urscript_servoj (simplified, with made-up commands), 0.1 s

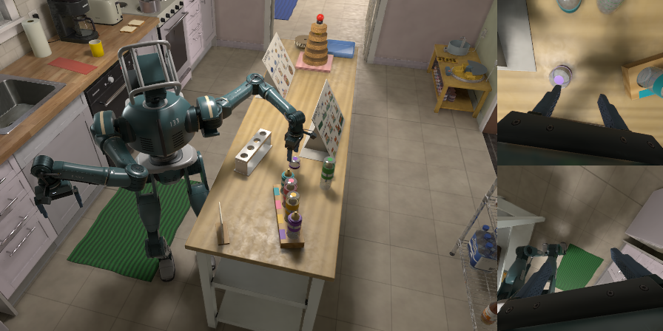R joints 86 -24 63 115 82 114 78, 350 -395 253, 0 -1 -100, 16 -99 1, 110. L joints 84 130 -92 112 -89 82 -154, 142 592 116, 0 -1 -100, 71 -71 1, 69. Torso joints 371. Base. Camera 1414 14 1297, -71 20 -67, 27 96 0
right: servoj([1.4938, -0.4116, 1.0926, 2.0132, 1.4391, 1.9968, 1.3631])
right: rq_move(0)
left: servoj([1.4716, 2.2705, -1.6134, 1.9462, -1.5459, 1.4384, -2.6831])
left: rq_move(95)
set_torso([0.371])
set_base([0.000, 0.000, 0.0000])

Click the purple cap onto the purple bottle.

right: servoj([1.4869, -0.4138, 1.0966, 2.0175, 1.4466, 1.9924, 1.3641])
left: servoj([1.5033, 2.3080, -1.7291, 1.8716, -1.5873, 1.3547, -2.7413])
set_torso([0.375])
set_base([0.000, 0.000, -0.0003])
